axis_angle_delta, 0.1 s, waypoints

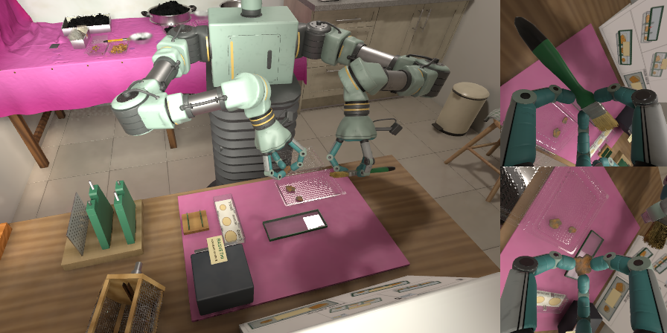R 483 45 139, 24 40 -89, 92 21 34, 24, tips 0 -22 132, 17 10 132, -16 9 132. L 530 209 156, 51 -1 -86, 86 9 51, 31, tips 0 25 132, 19 -11 131, -20 -12 132. Base. Camera 1051 -126 688, -73 9 -67, 12 99 1

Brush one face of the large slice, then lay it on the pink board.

right position: 1.3 -4.6 3.1; rotation: 0.81 -0.58 0.13 11.5; gripper: 1.0; thumb: 0.0 0.2 -0.1; index: -0.4 -0.3 -0.2; middle: 0.3 -0.1 -0.2
left position: -0.2 -6.6 0.0; rotation: -0.04 0.04 -1.00 5.5; gripper: 1.6; thumb: 0.0 -0.7 -0.3; index: 0.1 0.3 0.0; middle: 0.1 0.5 -0.1
base: 0.0 0.0 0.0
